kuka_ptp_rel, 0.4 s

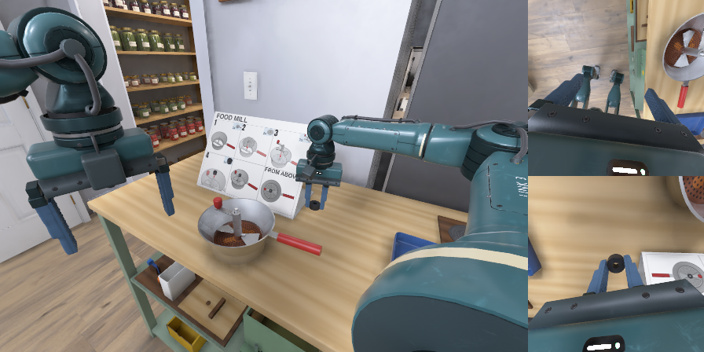R joints -41 103 38 93 99 -86 -114, 411 -491 95, -1 0 -100, 82 57 -1, 28. L joints 117 3 -89 78 -64 98 -103, 412 -60 251, 0 0 -100, 0 -100 0, 110. Torso joints 357. Base. Camera 100 -58 453, 69 -56 -47, -63 -78 0

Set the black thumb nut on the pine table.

R: PTP_REL {A1 1.32, A2 -8.16, A3 -3.67, A4 -6.47, A5 -5.28, A6 1.15, A7 15.12}
R: GRIP(18.5)
